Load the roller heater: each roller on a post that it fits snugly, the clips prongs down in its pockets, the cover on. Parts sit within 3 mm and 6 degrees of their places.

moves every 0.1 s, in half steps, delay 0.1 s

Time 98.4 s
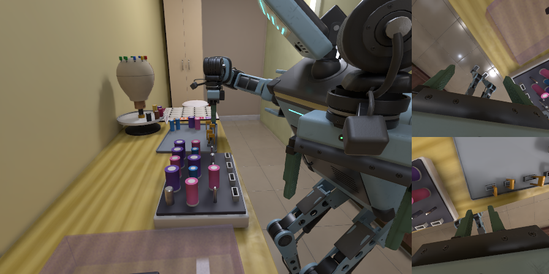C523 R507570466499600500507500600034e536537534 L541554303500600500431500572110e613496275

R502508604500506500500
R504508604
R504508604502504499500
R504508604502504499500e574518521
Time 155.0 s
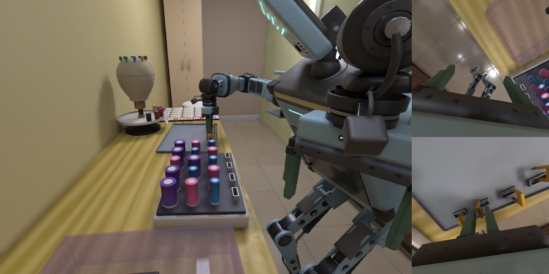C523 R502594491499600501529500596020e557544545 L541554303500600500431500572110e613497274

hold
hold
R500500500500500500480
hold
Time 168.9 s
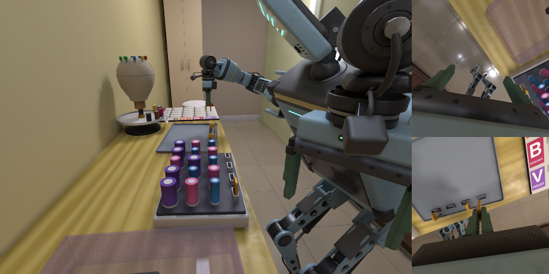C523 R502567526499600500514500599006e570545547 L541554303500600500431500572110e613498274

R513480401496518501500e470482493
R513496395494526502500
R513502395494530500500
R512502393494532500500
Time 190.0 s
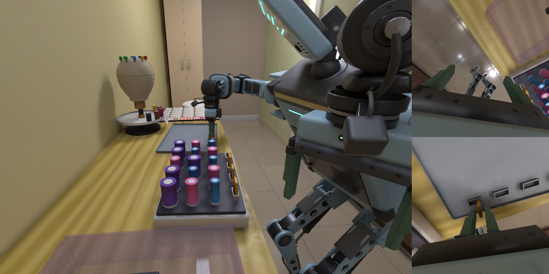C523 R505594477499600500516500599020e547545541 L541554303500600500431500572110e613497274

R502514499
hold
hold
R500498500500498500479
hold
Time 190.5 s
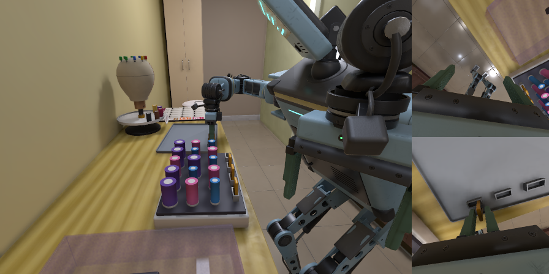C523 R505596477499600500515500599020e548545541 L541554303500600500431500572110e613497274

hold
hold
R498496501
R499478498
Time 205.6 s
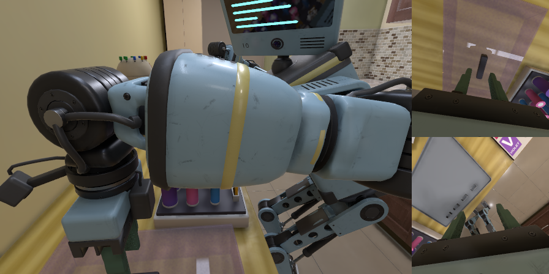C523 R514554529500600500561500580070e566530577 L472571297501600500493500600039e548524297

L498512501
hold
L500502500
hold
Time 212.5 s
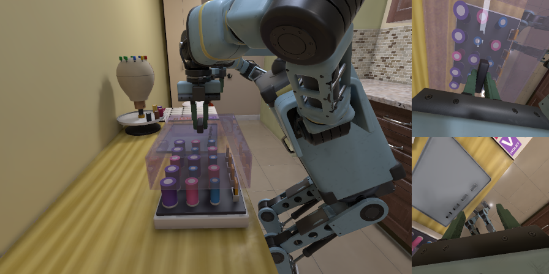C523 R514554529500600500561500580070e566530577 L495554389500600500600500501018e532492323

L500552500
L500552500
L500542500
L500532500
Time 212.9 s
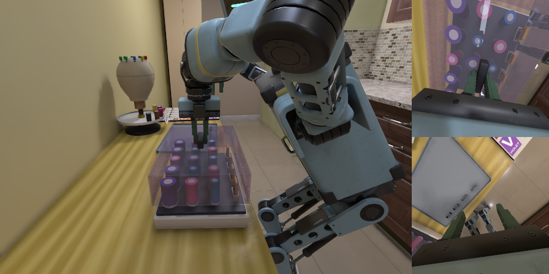C523 R514554529500600500561500580070e566530577 L494566389500600500600500501018e530495322

L503522501
L503516501
L500514500
L500514500
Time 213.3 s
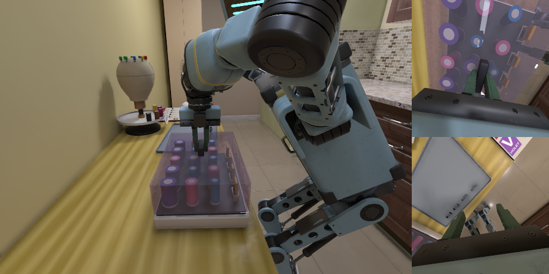C523 R514554529500600500561500580070e566530577 L495571389500600500600500502018e528496323

L500512500
L500512500
L500508500500500500500
hold
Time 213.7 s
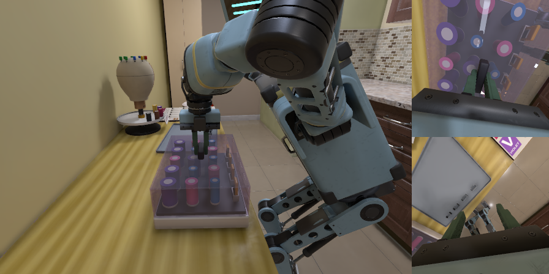C523 R514554529500600500561500580070e566530577 L495573389500600500600500502018e527497323

hold
L500504500
L500504500500500500520
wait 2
L500500500
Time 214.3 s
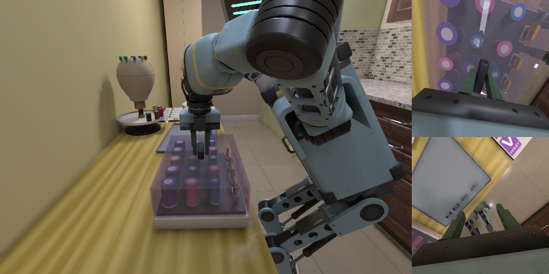C523 R514554529500600500561500580070e566530577 L495574389500600500600500502032e527497323

L500496500
L500480500
L502460499
L506436498
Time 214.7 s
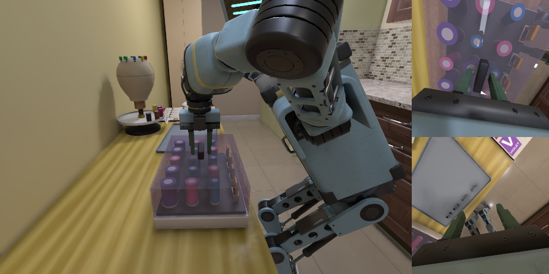C523 R514554529500600500561500580070e566530577 L494572389500600500600500501038e527497323

L513422498500500500515
L536426493
L559440487
L572458485e542504469
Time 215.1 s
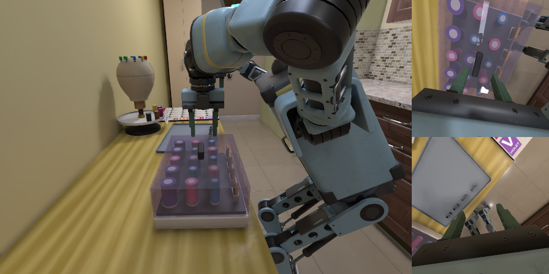C523 R514554529500600500561500580070e566530577 L499557388500600500600500501053e534493320

L576472484
L561482487
L543490492
L522496497
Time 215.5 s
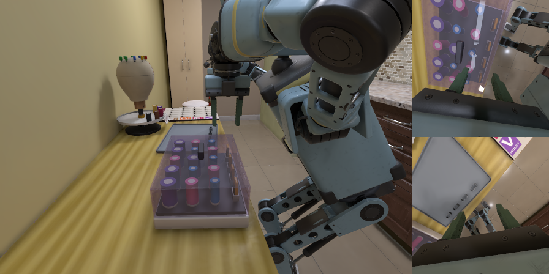C523 R514554529500600500561500580070e566530577 L514549385499600500600501501053e543494314

hold
L500500500
hold
hold
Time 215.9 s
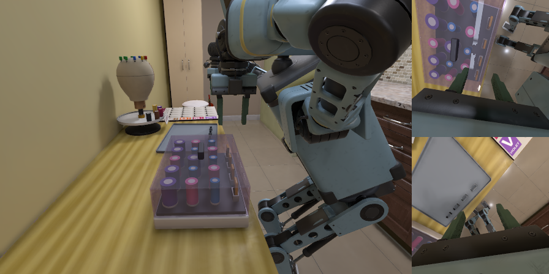C523 R514554529500600500561500580070e566530577 L517549385500600500600500501053e545494313

hold
hold
hold
hold
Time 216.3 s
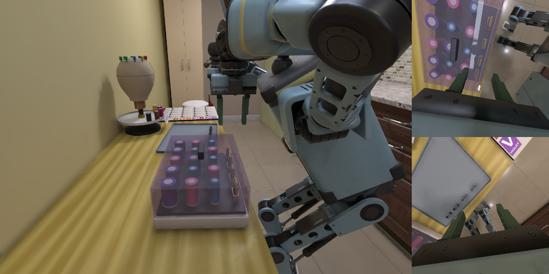C523 R514554529500600500561500580070e566530577 L517549385500600500600500501053e545494313

hold
hold
hold
hold
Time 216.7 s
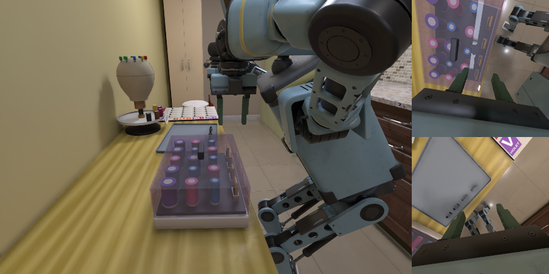C523 R514554529500600500561500580070e566530577 L517549385500600500600500501053e545494313

done
